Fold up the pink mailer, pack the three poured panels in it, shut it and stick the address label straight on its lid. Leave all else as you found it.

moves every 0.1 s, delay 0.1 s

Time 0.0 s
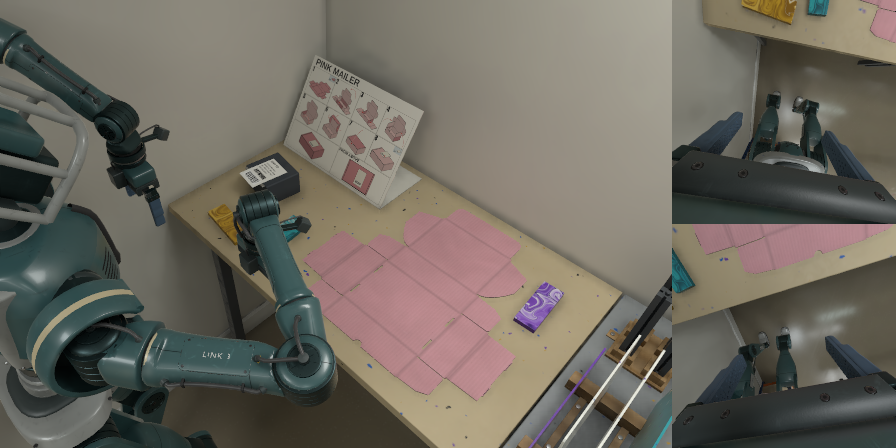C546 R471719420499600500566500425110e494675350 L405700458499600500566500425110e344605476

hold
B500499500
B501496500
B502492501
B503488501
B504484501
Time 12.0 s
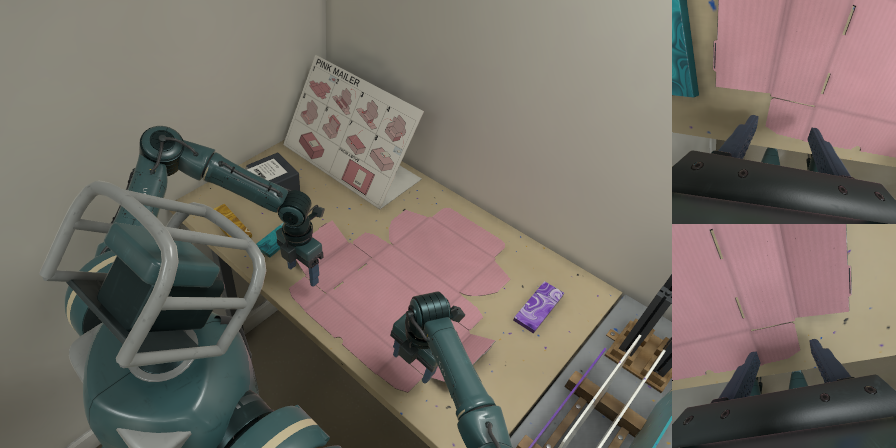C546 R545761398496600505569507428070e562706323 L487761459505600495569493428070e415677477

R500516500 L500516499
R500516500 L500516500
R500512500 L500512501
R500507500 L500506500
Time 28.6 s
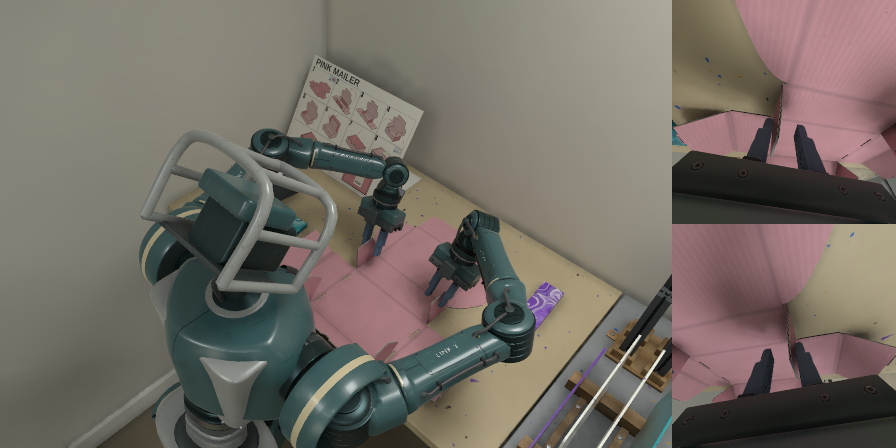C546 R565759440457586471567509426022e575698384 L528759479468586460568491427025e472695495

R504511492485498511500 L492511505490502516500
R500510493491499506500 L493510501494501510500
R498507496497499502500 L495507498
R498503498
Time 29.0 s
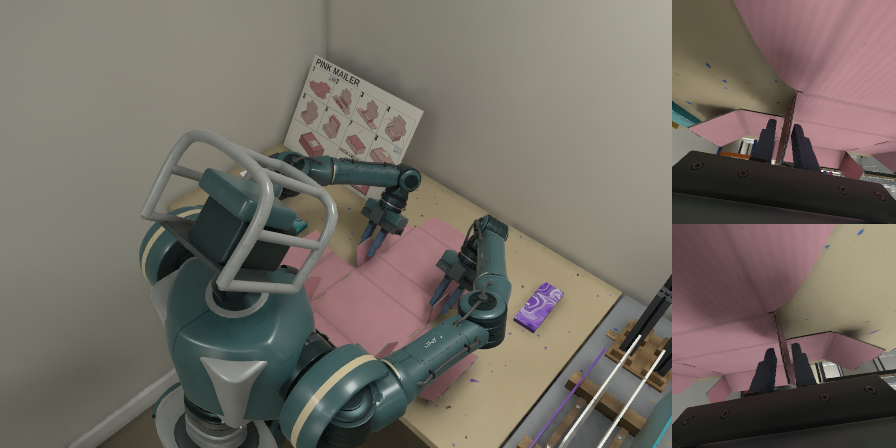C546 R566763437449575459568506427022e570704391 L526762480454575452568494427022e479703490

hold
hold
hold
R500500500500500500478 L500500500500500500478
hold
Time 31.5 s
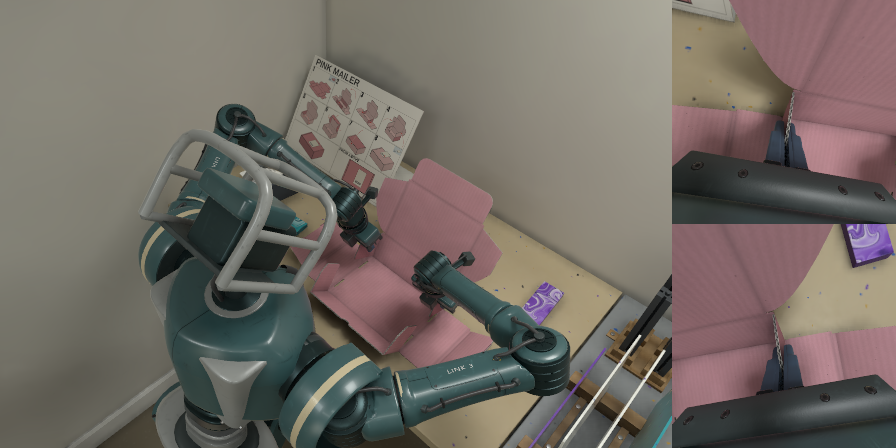C546 R568760440528590532571502430002e583686360 L528759483534591525564498423002e449679503

R500500500501500499500
hold
hold
R500501500 L500500501501500499518
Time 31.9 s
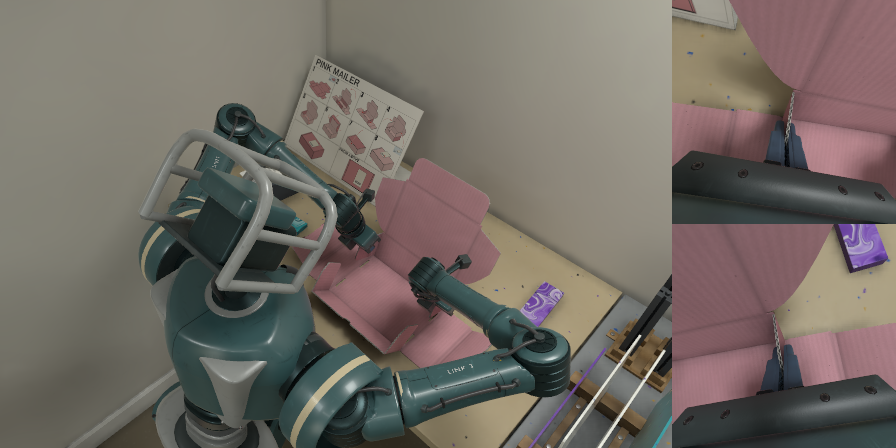C546 R568760440531589534571502430002e583686360 L528759483536589527564498423002e449679503

R500502500 L500499500
L499492499
L497481497500500500500
L493466494
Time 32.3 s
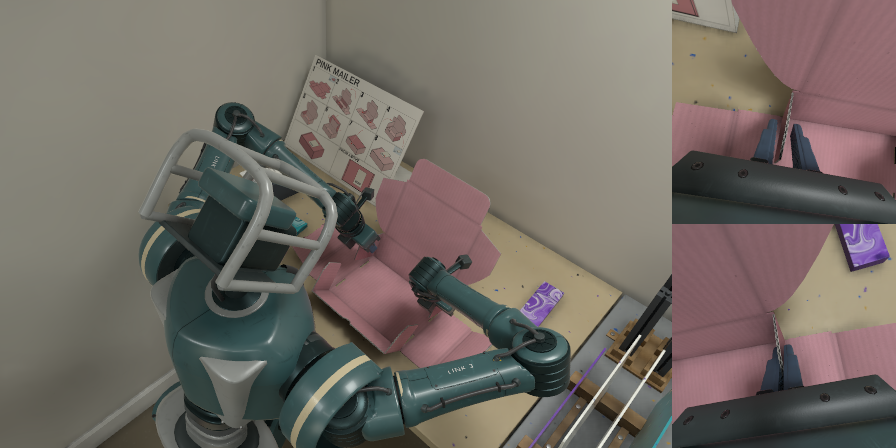C546 R568761440530589533571502430002e583686360 L528755482536589528564498423020e447677503

L489457490501504501540
L485466486502515505540e481479496
L482482482503526510540
L481494481503531512540
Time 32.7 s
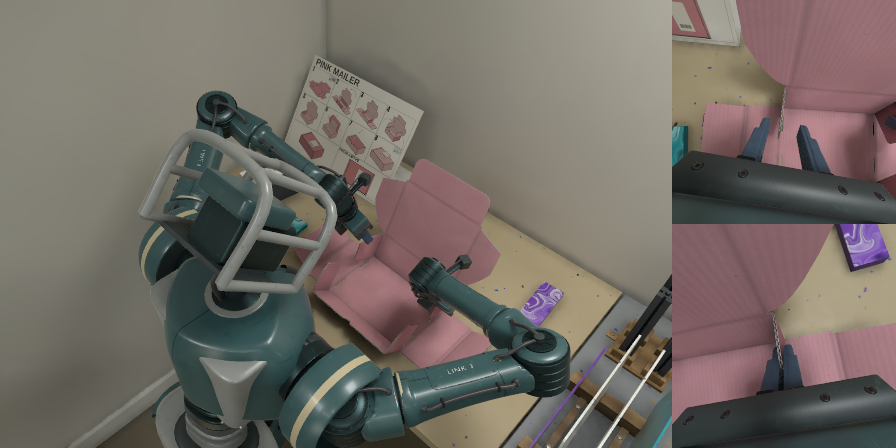C546 R568761440530589533571502430002e583686360 L521742476535591523546505411047e439669502

L482500481504532512540
L482502482504532512535
L482501482504533512500
L482501482504533512500e498495499
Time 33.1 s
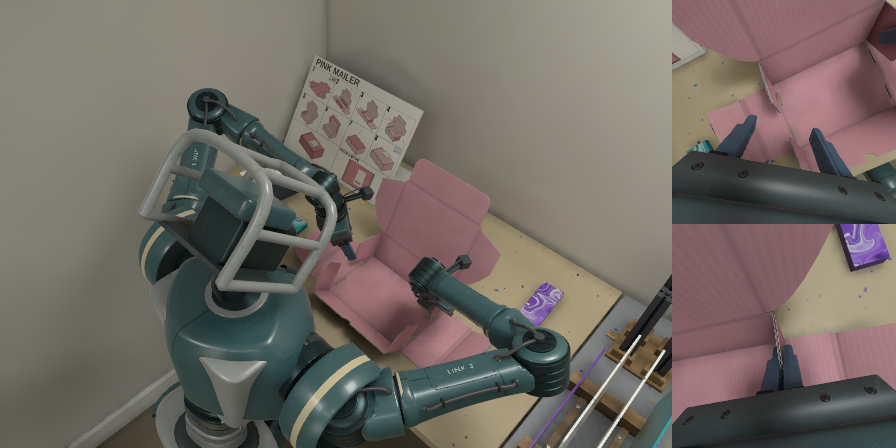C546 R568761440530589533571502430002e583686360 L514742469528595514503513401079e437669502

L481501483504532512500e500494498
L481501483503532512500e502496498
L482502483503532511500
L483509485504530511500
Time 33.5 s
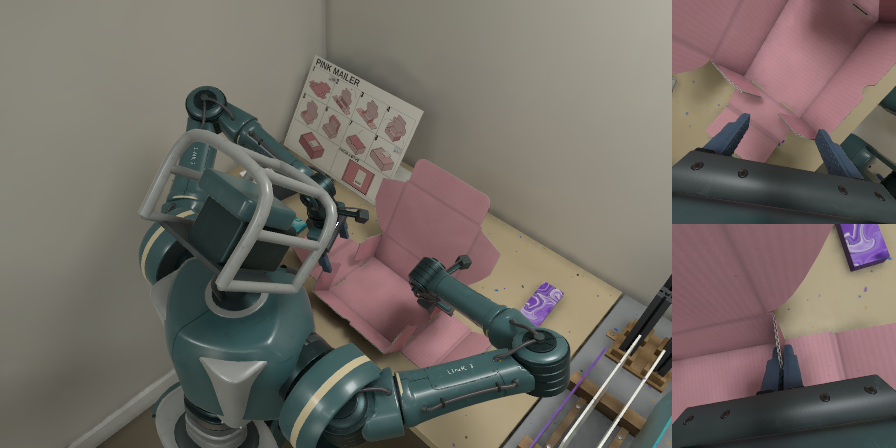C546 R568761440530589533571502430002e583686360 L505742462517598507453514413091e437667501

L485517487503526510500
L492525494502516506500
L500529500
L506516506501500499500e507506501
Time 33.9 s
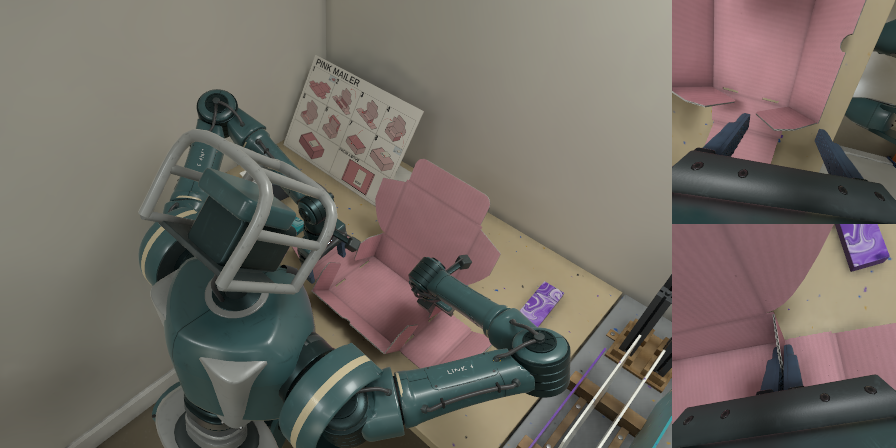C546 R568761440530589533571502430002e583686360 L500752458508599508426511433091e443671502

L510500510502500498500e502498499
R500500501501500499500 L513492512503500496500e498495499
L514491513504500495500
L515493515505499495500
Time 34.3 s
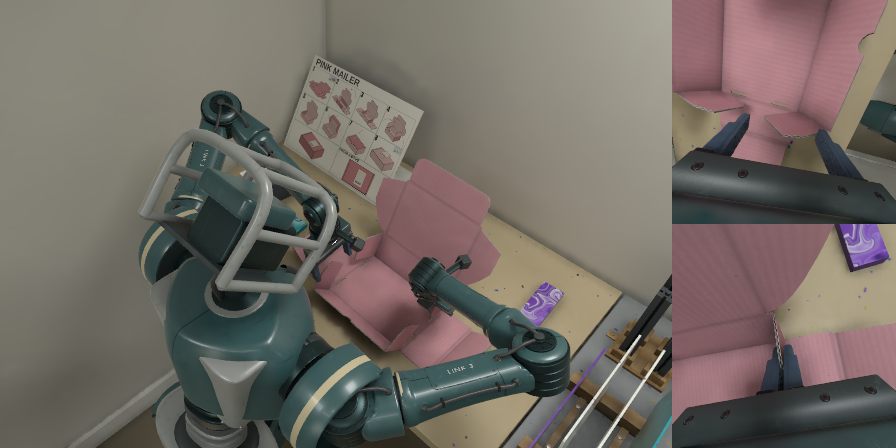C546 R568761440531589533571502430002e583686360 L505751462512599511427516434092e443670501

L515496515505499495500
L515498515505500495500
L515499515505500495500
R499499499503500497500 L515501515504500495500
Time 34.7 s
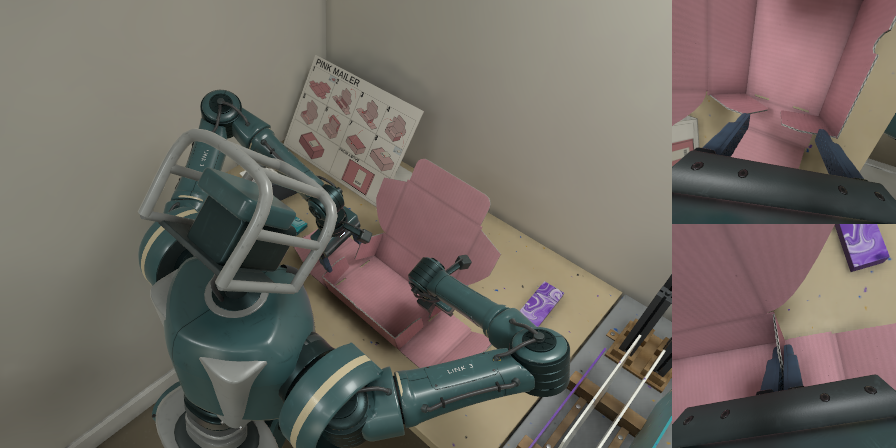C546 R568761440531589533571502430002e583686360 L512749469519596518429527435091e444669501

R498499498506500494500 L514504514
R497501497509499491500 L509506509498500502500
R496503497510499489500 L504508504494500507500
R496503498510499490500 L502510503491499510500
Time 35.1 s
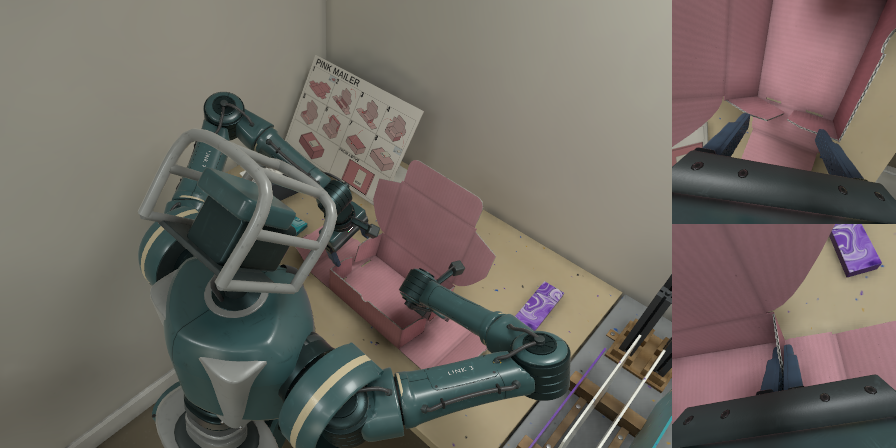C546 R567761439542580543571500430002e584689359 L516750472516598515428522434091e446671501

R496502499509499492500 L501510502491499510500e510506500
R497502499506499495500 L501509502492500508500e508505500
R498500500504499497518 L500508501494500506500
hold
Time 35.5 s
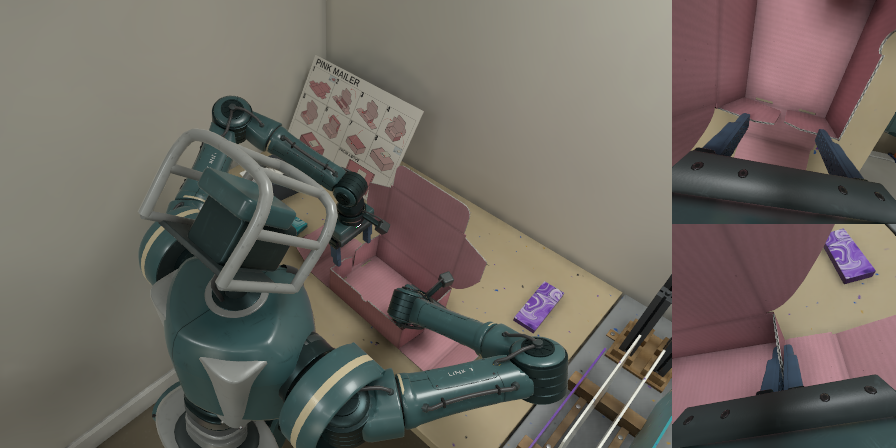C546 R566762438548572550571500430005e584692360 L517752473502600502426503433091e449674501

R499500500
hold
hold
hold
R498493498 L499506499499500501500
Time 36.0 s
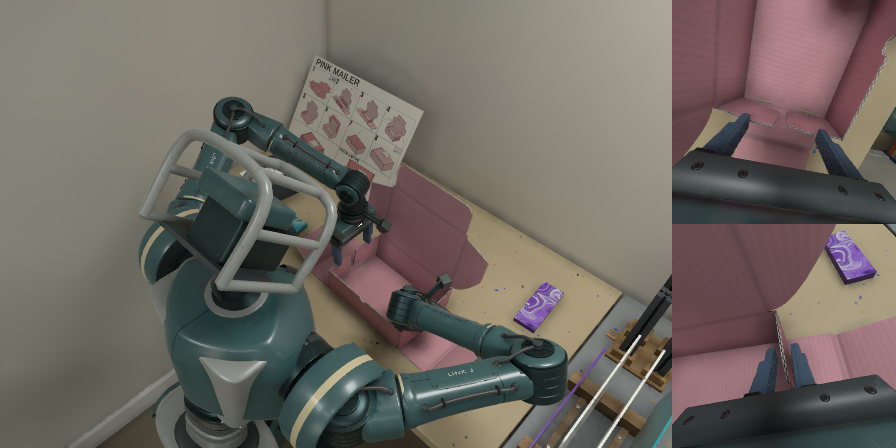C546 R566762438548572550572501430020e584692359 L517752473502600502426503433091e449674501

R495483494 L498507499499500501493
R493470488499500502500 L498508499499500501500
R495464480498500505479e499473473 L497508498499500502487
R508477469495499514500
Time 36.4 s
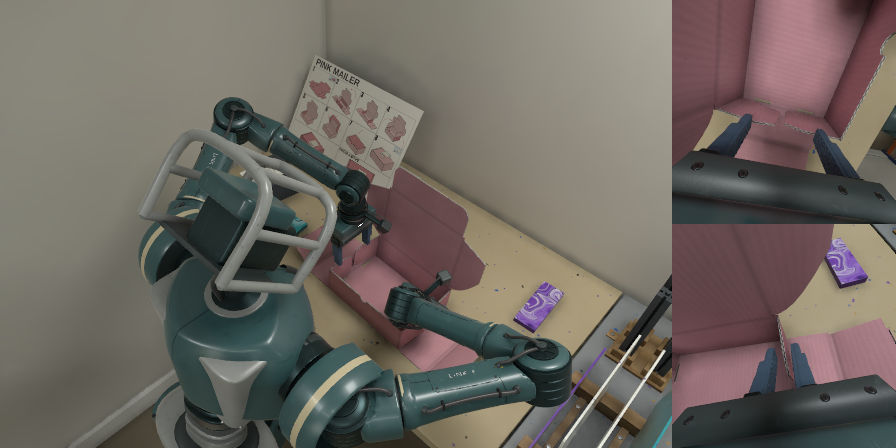C546 R564755435547572550572501430020e584688356 L517753473502600501426502433084e449674501

R522494461492498523500
R529504459491498528500 L499506500
R530508460491497529500
R531509460491497530500
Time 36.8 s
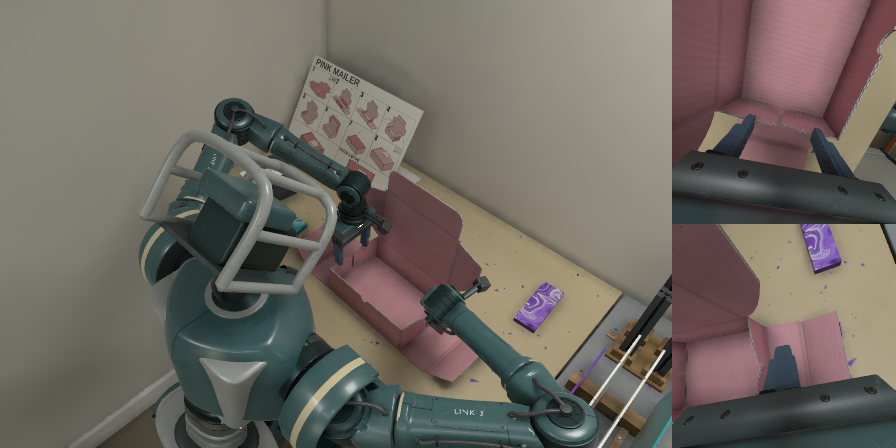C546 R571749419522587543571516431000e582684327 L516753472500600501426501433078e450675501

R529510461492497529500
R523516468493497524500
R516523477495497518500
R508529488497498510500
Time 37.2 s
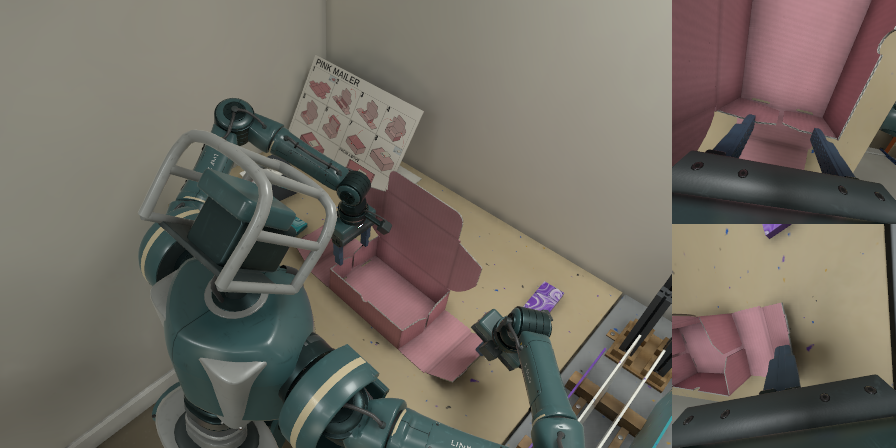C546 R584756402479592533562539431000e578691313 L516753472500600501426501433078e450675501

R502531497e504503509
R500524501499500500500e503503506
R500515501e502504504
Re501500503
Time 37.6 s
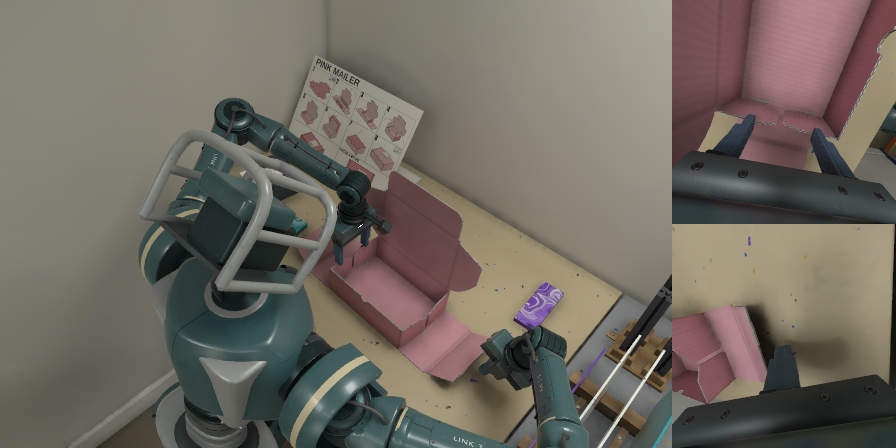C546 R585767400473591531560541431000e579693316 L516753472501600500426501433078e450674501

R500502501500500500500
hold
hold
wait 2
R494500507501500501500
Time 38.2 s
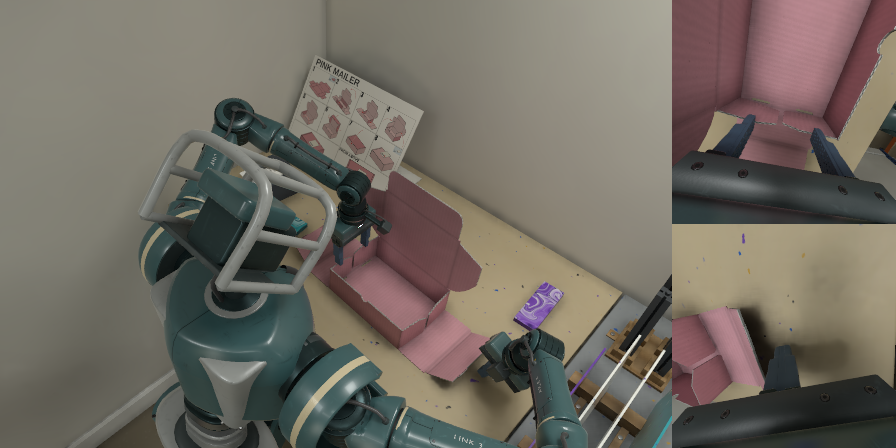C546 R585768400473591531560541431000e580693316 L516753472500600500426501433077e450675501

R488499513502500501500
R487495514504501500500
R489489513507503498500
R489482513510505496500
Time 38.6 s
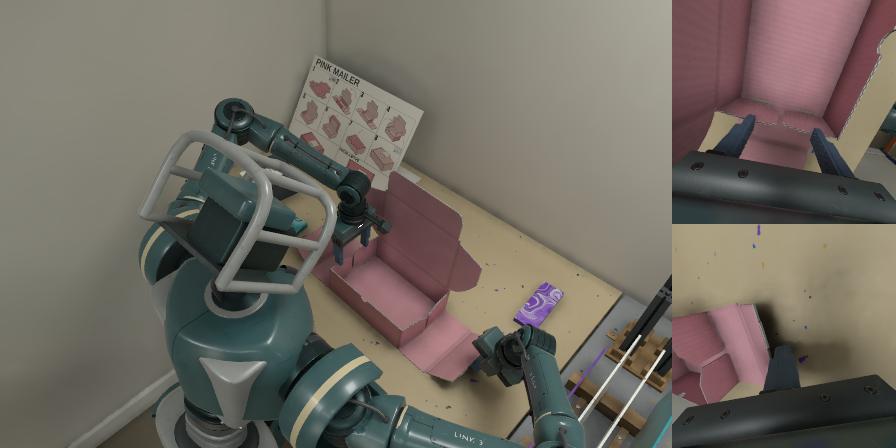C546 R580766405474590536559544433000e580693316 L516753472500600500426501433077e450675501

R488476514510505496500
R486473516509505495500
R485473518509506494512
R485475517508506494500 L499506500
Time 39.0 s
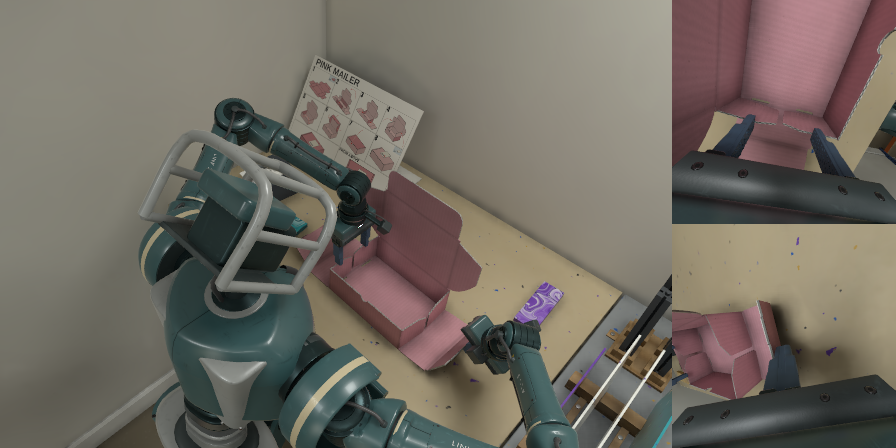C546 R576757410482586548558549434000e578692312 L516753472500600500426500433078e450675501

R487479515507505494527
R487485515507505494500 L500506500500499500500
R486490516508506494540
R486494516508505495538
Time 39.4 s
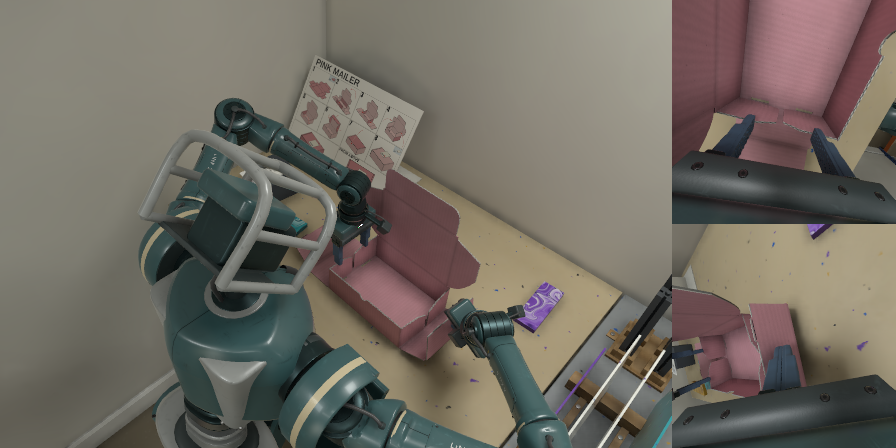C546 R569747418498580560557550435008e578690313 L516753472500600500426500433077e450675501

R487496515507504497540 L499506500
R487500514505502500535e505497512
R488503513504501502540
R489506512503500503532
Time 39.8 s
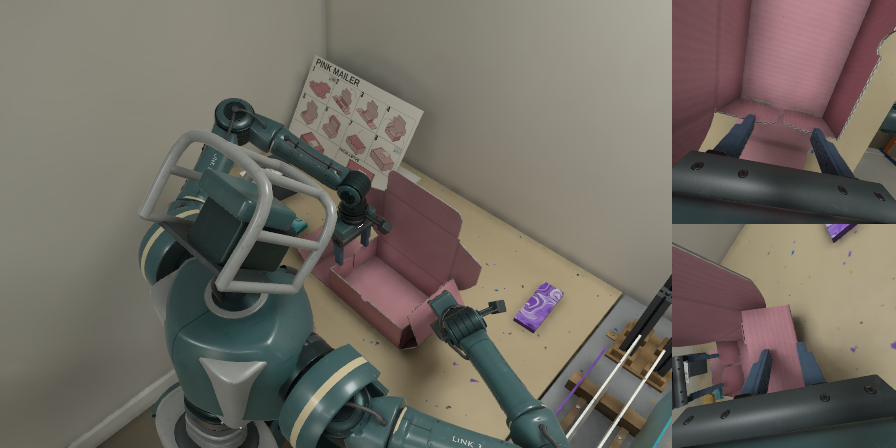C546 R563746424504574567555555437044e580689318 L516753472500600500426501432077e450675501

R490509512502499502531
R490512512
R489513513
R489513512
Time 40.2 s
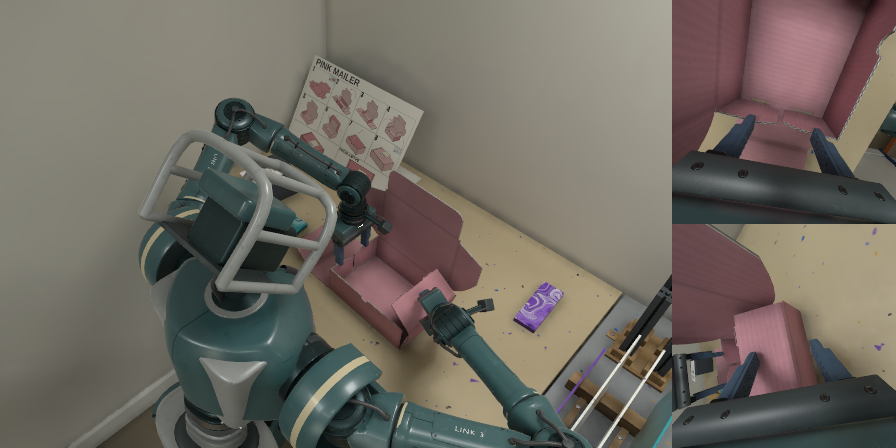C546 R559750429502572569554557439080e583692325 L516753472501600500426501432077e450675501

R490513511
R491512511
R491511511499500500494
R494511507497500498500
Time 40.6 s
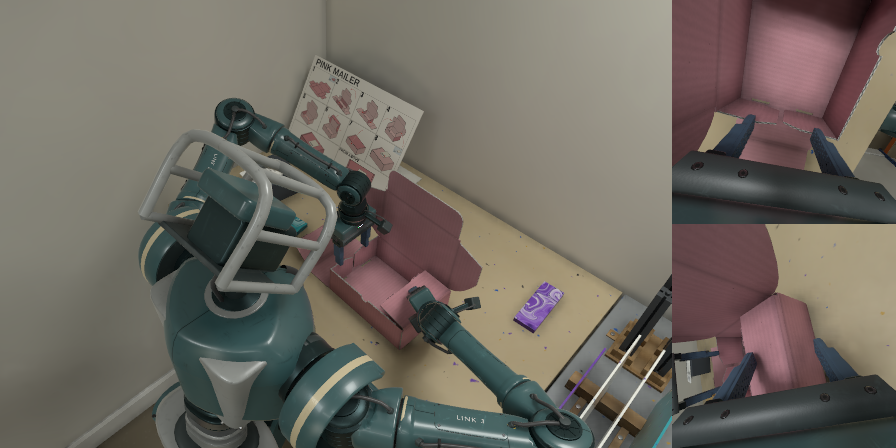C546 R555755434502572569554557438080e585695333 L516753472500600500426501432077e450675501

R498511503494500495490e502497520
R500511501492500493500e502494521
R500511501492499493490e501494521
R501511500492500493500
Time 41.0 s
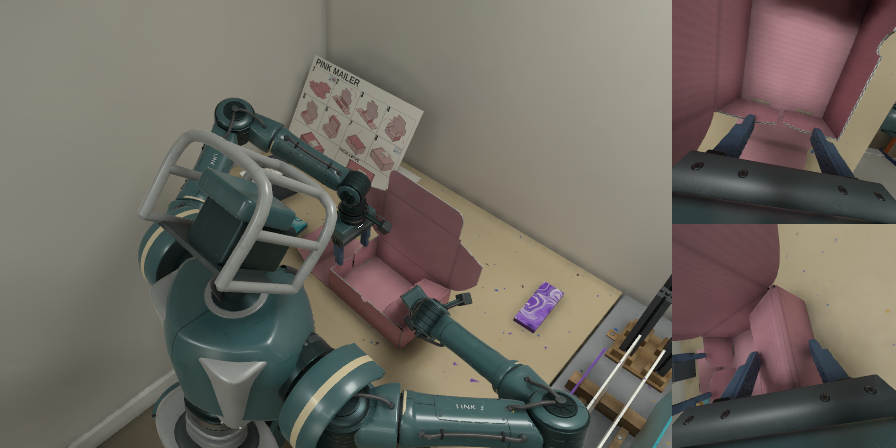C546 R554758435508577563557549434067e585693339 L516753472500600501426501432077e450675501

R501510500492500494490
R502509499491500493490
R502507499492499493490
R503506498492500493490
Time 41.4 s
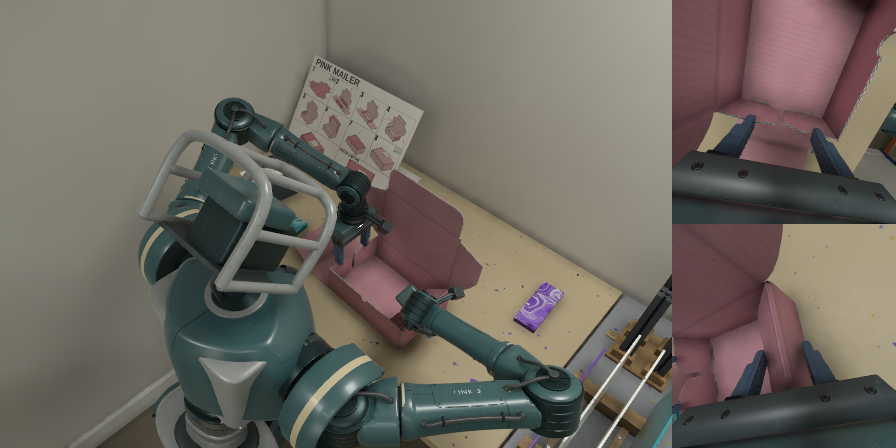C546 R555761434517583553562533429049e585691348 L516753472501600501426501432077e450674501

R503505498492500493490
R504504497491500493490
R504503497491500493490
R504503496492500493490
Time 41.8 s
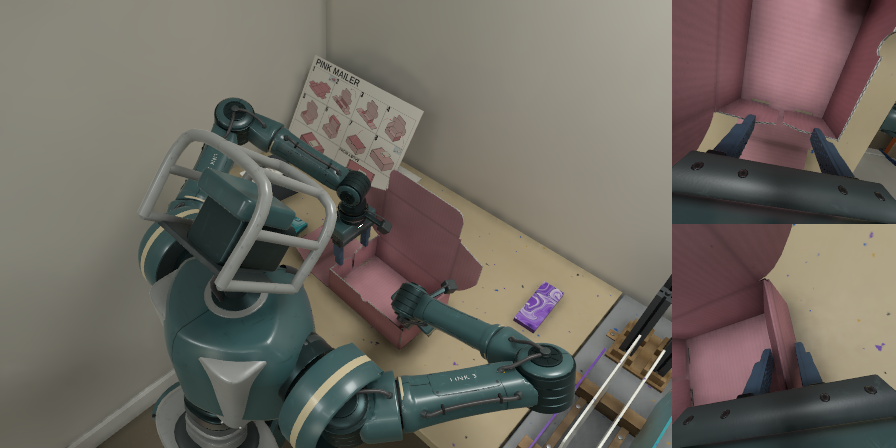C546 R556763433526587542565516426030e584688356 L516753472501600501426501432077e450674501

R505503496493500494490
R505503495494500495490
R505503496496501497490
R505503497497501498491
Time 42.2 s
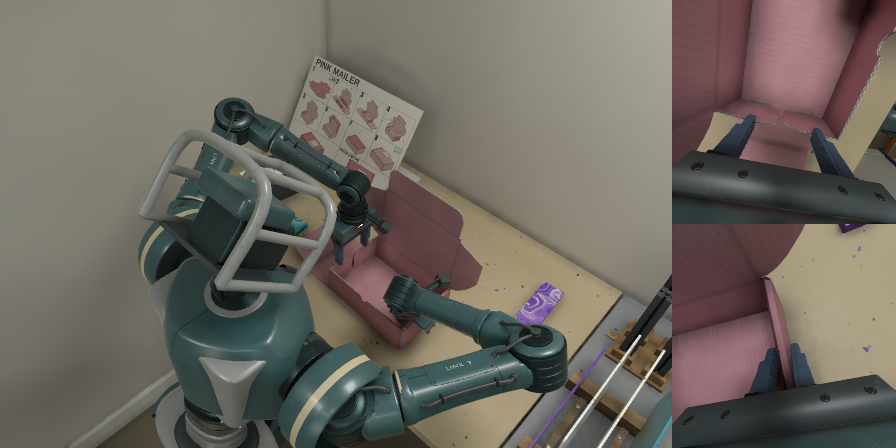C546 R557764432534588533566502425017e583686362 L516753472501600500426501432077e450674501

R504504498499500499492
R503504498499500500493
R503503499499501500494
R502503499499501500494
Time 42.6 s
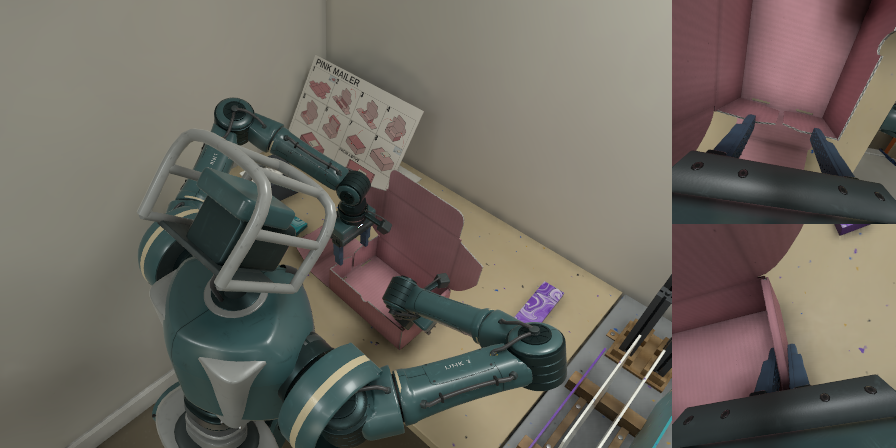C546 R557764431535588532566501425011e583686362 L516753472501600501426501432077e450674501

R502503499500501500495
R502503500500501500495
hold
hold
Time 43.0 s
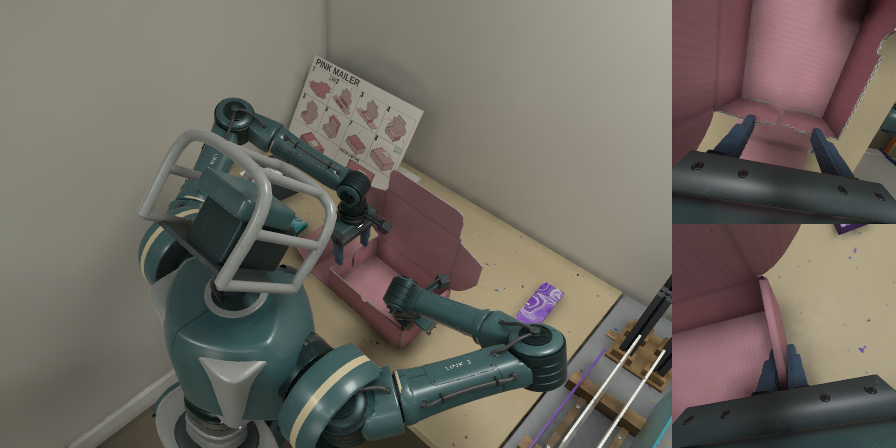C546 R557765431535588532566501425009e583686362 L516753472501600501426501432077e450674501

hold
R502506500499501500504
R502510500
R502514499
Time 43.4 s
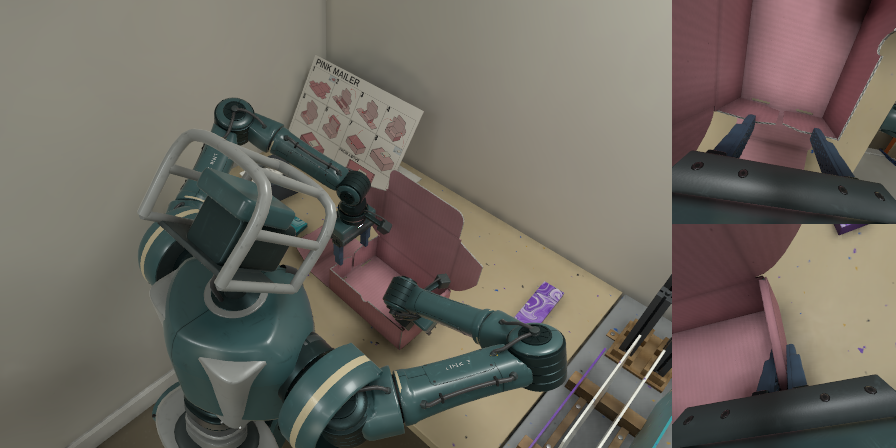C546 R557765431535588532566500425009e583686362 L516753472501600501426501432077e450674501

R503518498
R503519498499501501500
R503518497
R503520497
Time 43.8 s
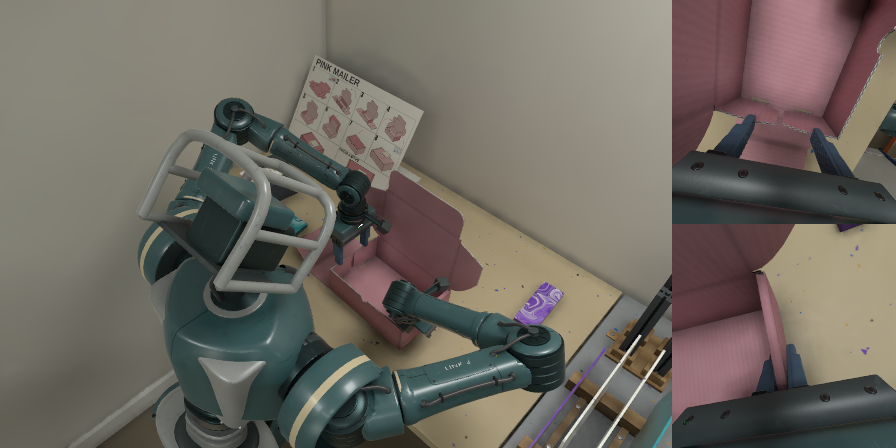C546 R558767431536588532567500425009e583688363 L516753472501600501426501432077e450674501

R504521496
R504521496
R505520497500501499504
hold
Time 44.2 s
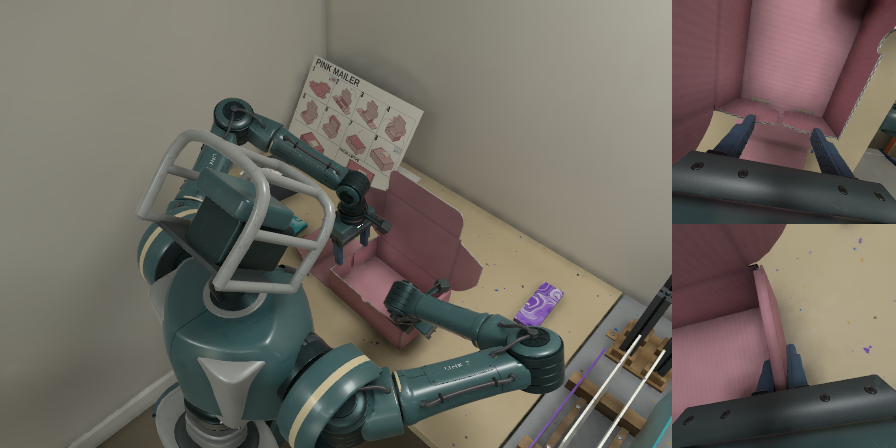C546 R557769431534589531567501425010e583689362 L516753472501600500426501432077e450675501

hold
R506519497
Re500507503
hold
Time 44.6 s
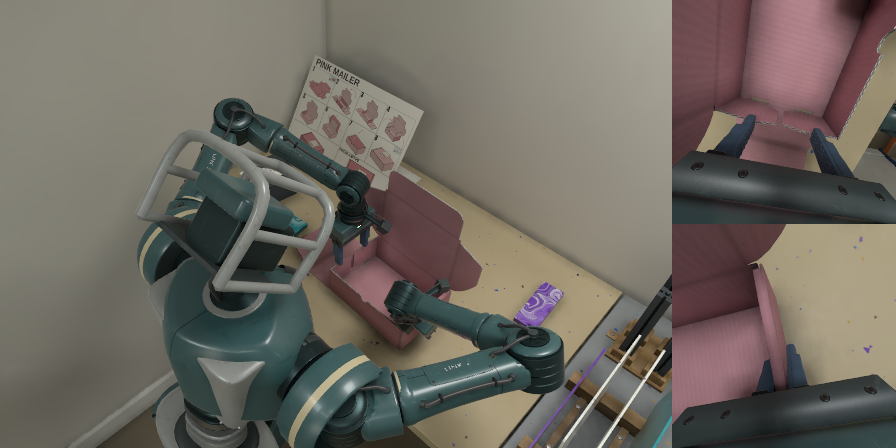C546 R557769430533589531567501425009e583689362 L516753472501600500426501432077e450675501

hold
R503509499501500499500 L500496500
R500501500500500500500 L498487502499498500460
R500499501 L493481509496488500460
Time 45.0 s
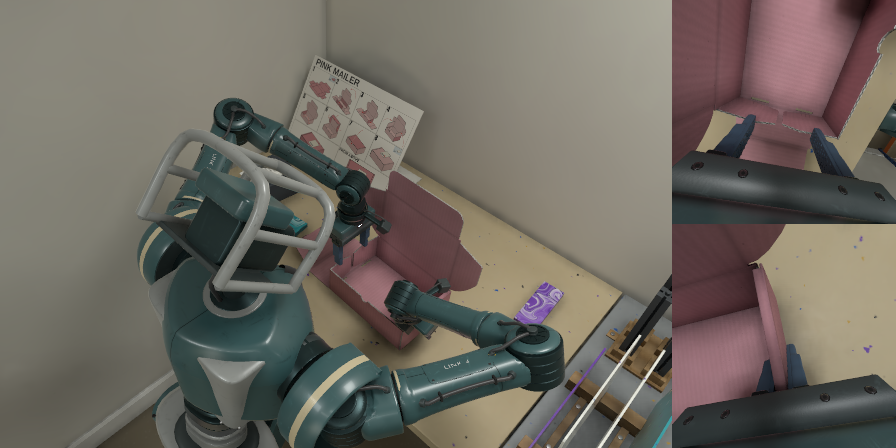C546 R557769430533590530567501426010e583687363 L516751472500600500427500432077e448674502

L485483516493477500460
L481493522491470500460e467503506
L480503524490467500460e466506505
L480507524489466501460
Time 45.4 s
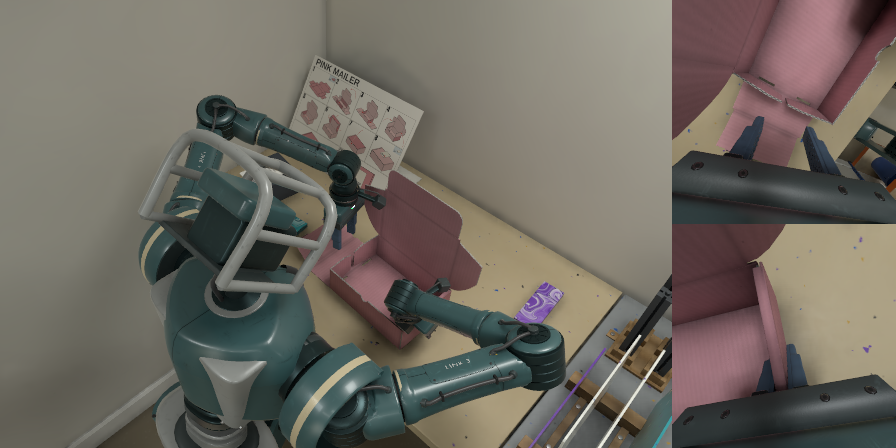C546 R557768431533589530567501425009e583687363 L510746480502599489456491411046e434675504

L479507524489465501460
L480508525490466500500
L481507525490466500500e467511499
L481507525489466501500e468510497
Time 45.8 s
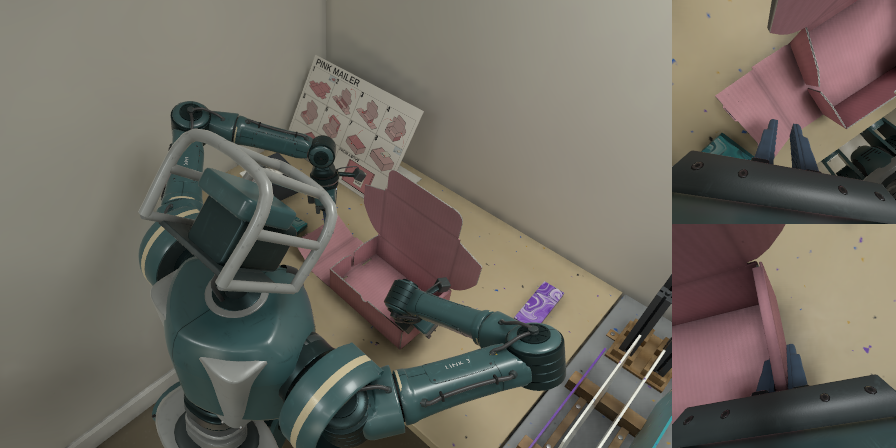C546 R557768431533589530567501425009e583687363 L502748490509597477500477403014e422680505

L481508525490467500500e469512496
L482515524491468500500
L485522522491471501500e479519497
L491529513494482501500e489518499
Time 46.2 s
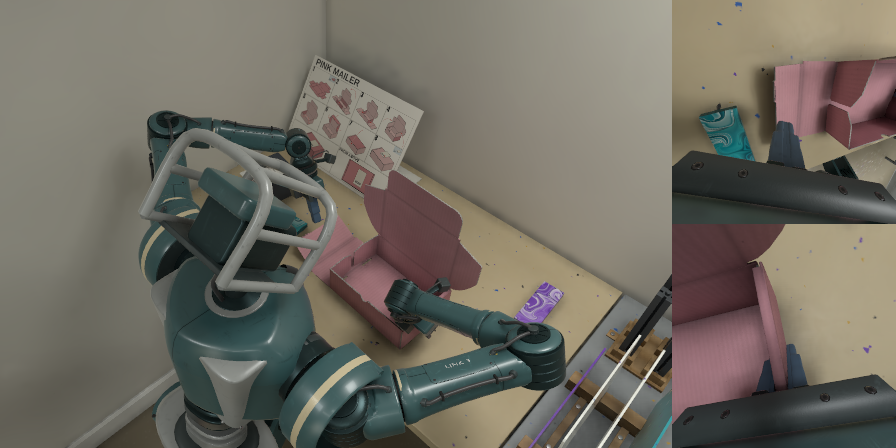C546 R557768431533589530567501425009e583687363 L493754503524592470552462423000e407687503

L497532504498493500500
L500526500
L500517499
L500508500
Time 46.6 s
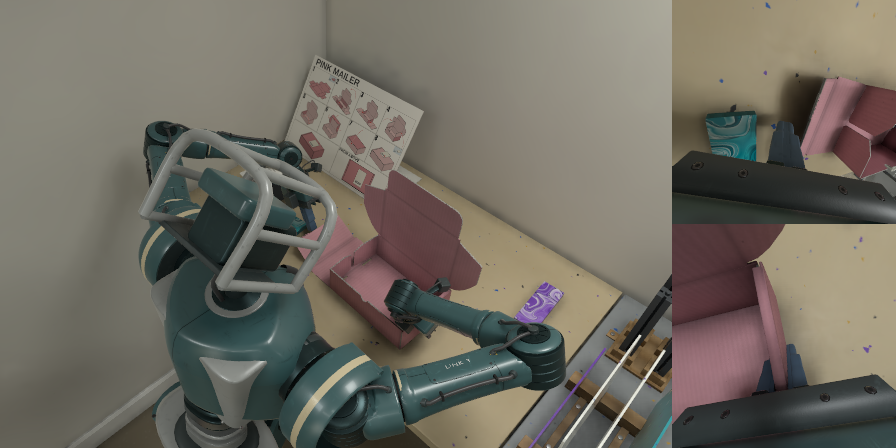C546 R557768431533589530567501425009e583687363 L492765505527591469560459432000e407691504

hold
L501500500
hold
hold
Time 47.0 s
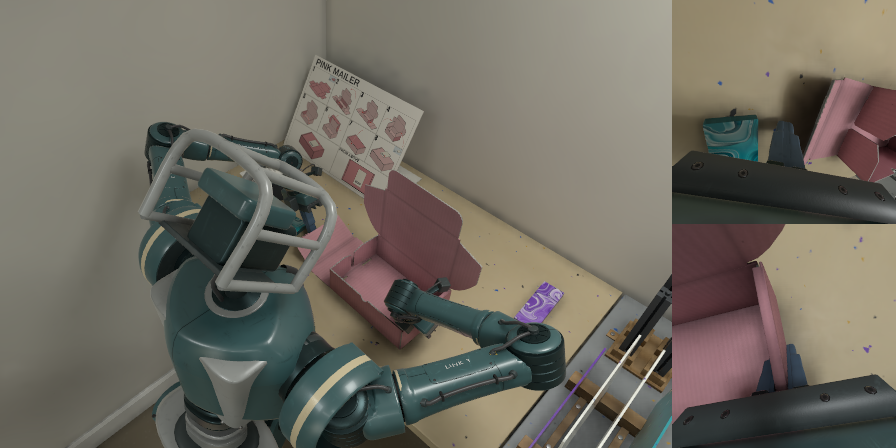C546 R557768431533589530567501425009e583687363 L492767505527591469560459431000e407692504

hold
L507500495
L513499490499500498500
L514494488500499495500
L512489487501497492500
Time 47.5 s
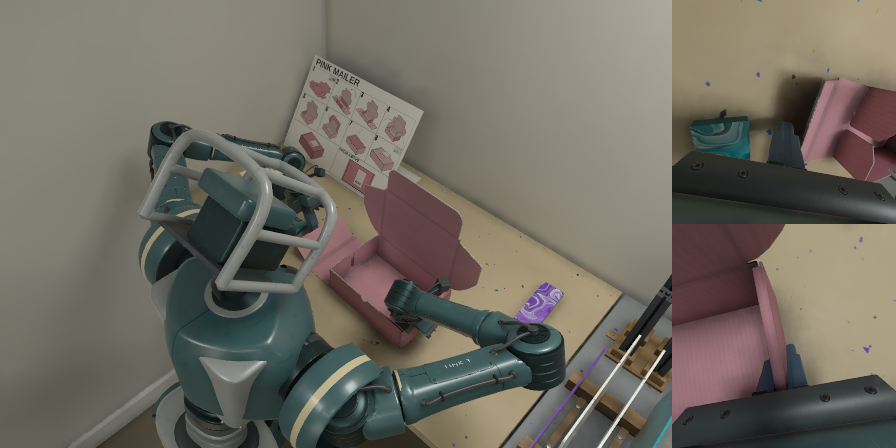C546 R557768431533590530567501425009e583687363 L496766502529590469559457432000e409692504

L512482487502495490500
L513476486503495489500
L515473485504495490500e487492495
L516473484505494491512
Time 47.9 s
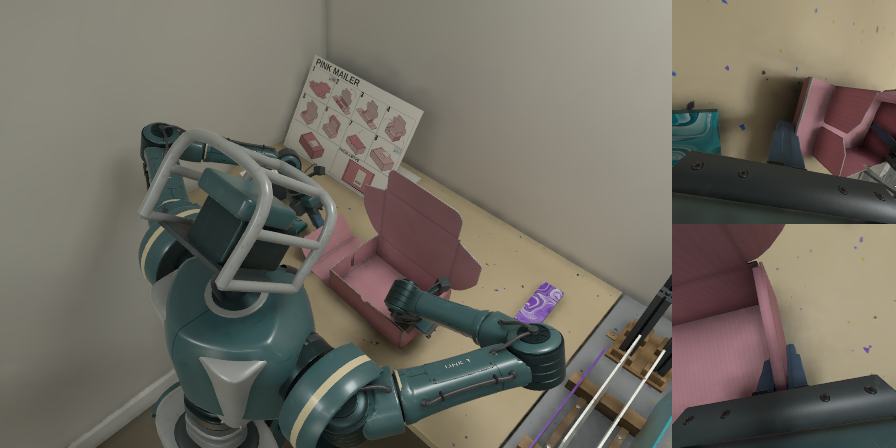C546 R557768431533589530567501426009e583687363 L500759497542587474557452434000e404691503

L516475484506494492500
L514479485506495492527
L514484485505495491500
L514488485505494491526
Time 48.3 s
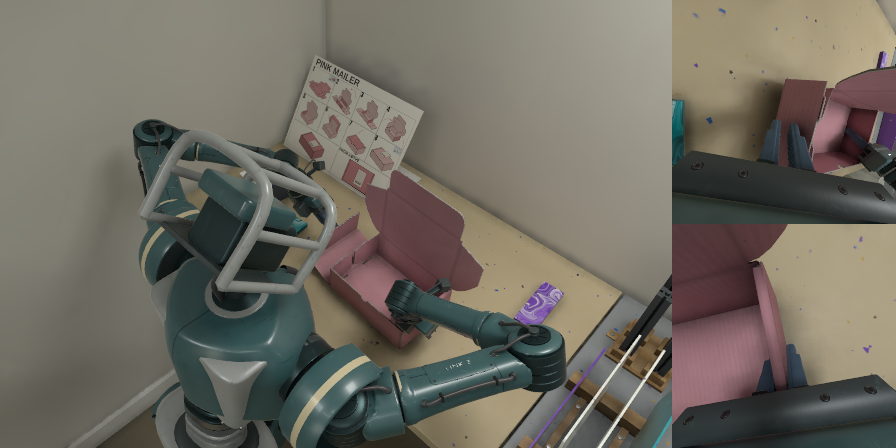C546 R557768431533589531567501425009e583687362 L506748490554583485557451434016e402688501

L514493485504495491500
L514496485503496492523
L512499486500497494500
L511502487497499496521
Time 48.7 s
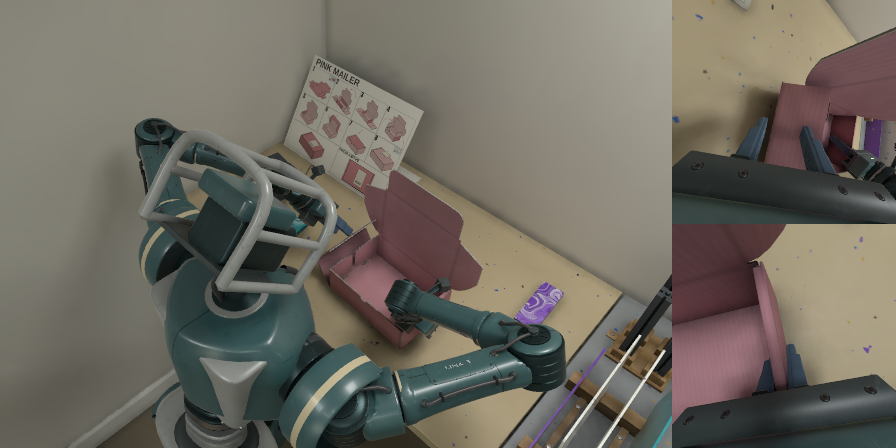C546 R557768431533589531567501426009e583687363 L513745482566575496555447436055e405688502

L510506488497500498500
L510508489498501499514e514498505
L511511488499501499500e518500505
L511513488e520502505
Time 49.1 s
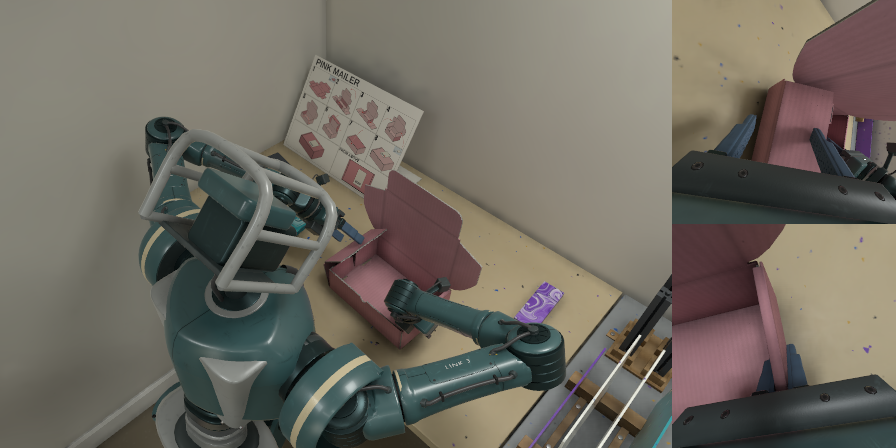C546 R557768431533589530567501426009e583687363 L518747477569572493554443438080e411688504

L510514489
L509512490
L509511490
L509511491501500501494
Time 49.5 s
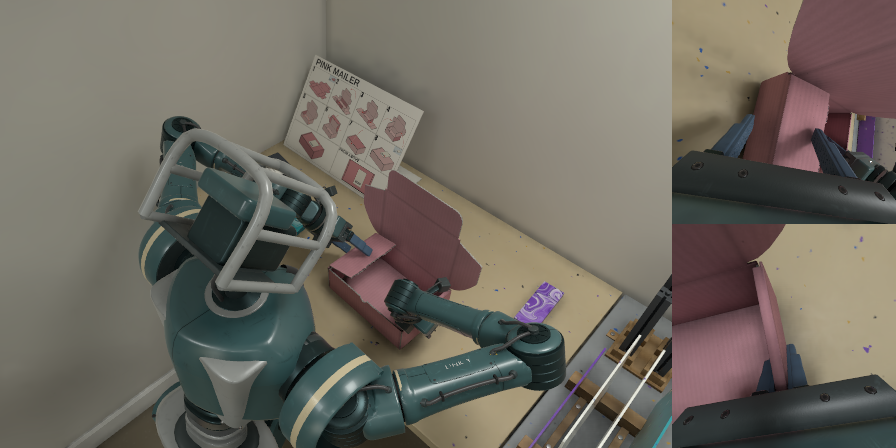C546 R557768431533590530567501426009e583687363 L522753472569572493554443438080e419690506

L506511494503500503500
L502511498505500505489
L500510499507500506500
L500510499508500507490
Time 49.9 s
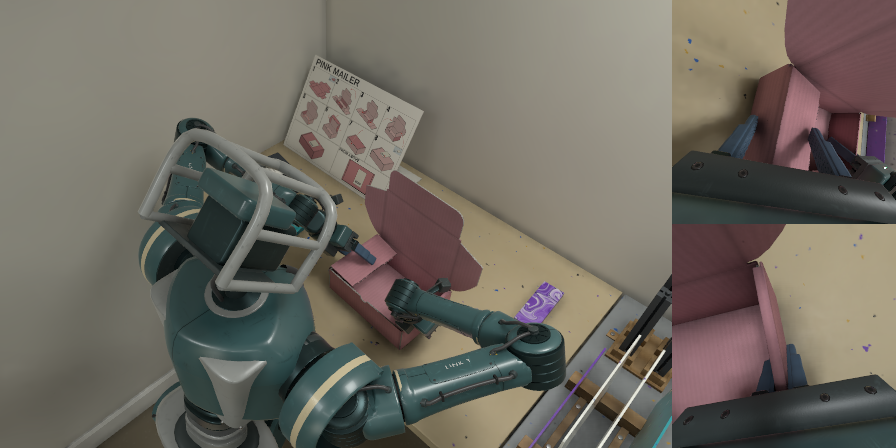C546 R557769430532590529566500425009e583687363 L524757470565576498557449435067e426691507

L500510500508500508500
R500499502 L500509500507501508490e521492499
L499508501507501508489e519491499
L499507501507500507490e518493499
